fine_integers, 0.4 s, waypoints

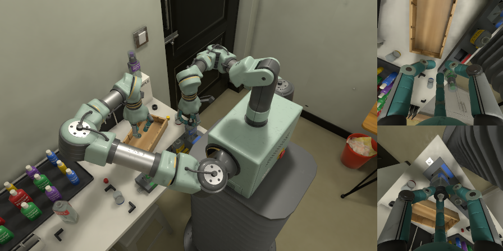R 332 -58 1041, -1 -2 -100, -32 95 -1, 22, tips 0 -18 146, 18 10 146, -16 9 146. L 431 139 1090, 0 0 -100, -47 -88 0, 23, tips 0 20 146, 17 -10 147, -18 -10 147. Base. Camera -178 548 1958, 42 -49 -77, -77 -64 -2
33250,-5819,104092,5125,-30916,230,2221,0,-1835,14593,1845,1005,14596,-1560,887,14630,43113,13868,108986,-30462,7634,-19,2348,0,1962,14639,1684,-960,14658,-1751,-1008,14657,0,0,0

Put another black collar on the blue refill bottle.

33235,-5880,103961,-1004,-31286,208,759,0,-634,14060,241,204,13795,-163,-113,13831,43099,13875,108939,-30460,7640,-14,2329,0,1897,14637,1703,-1008,14665,-1757,-1022,14653,-3,8,3
